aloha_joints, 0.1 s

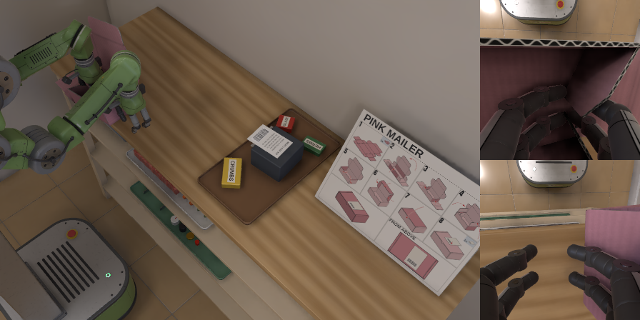R joints -8 -28 58 75 144 129 55, 420 -109 934, 2 19 -98, 2 98 19, 34, tips 18 -34 147, 18 16 144, -18 18 144, -18 -35 146. L joints -15 -13 32 85 132 129 59, 424 110 883, 2 4 -100, 0 100 4, 1, tips 19 17 150, 18 0 143, -18 0 143, -18 18 149. Torso joints 823. Base. Camera -73 -1092 2110, 42 43 -80, 71 -70 0
[-0.265, -0.233, 0.557, 1.479, 2.297, 2.249, 1.021, 0.01, 0.019, 0.017, 0.150, 0.018, 0.000, 0.143, -0.018, 0.000, 0.143, -0.018, 0.018, 0.149, -0.133, -0.488, 1.017, 1.311, 2.518, 2.251, 0.964, 0.27, 0.018, -0.034, 0.147, 0.018, 0.016, 0.144, -0.018, 0.018, 0.144, -0.018, -0.035, 0.146, 0.823, 0.000, 0.000, 0.000]

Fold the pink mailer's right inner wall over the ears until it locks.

[-0.254, -0.223, 0.523, 1.470, 2.364, 2.212, 1.042, 0.00, 0.019, -0.001, 0.144, 0.018, 0.002, 0.143, -0.018, 0.003, 0.142, -0.018, -0.003, 0.142, -0.264, -0.442, 0.988, 1.246, 2.375, 2.232, 1.067, 0.30, 0.018, -0.029, 0.147, 0.018, 0.024, 0.147, -0.018, 0.024, 0.147, -0.018, -0.027, 0.147, 0.821, 0.000, 0.000, 0.000]
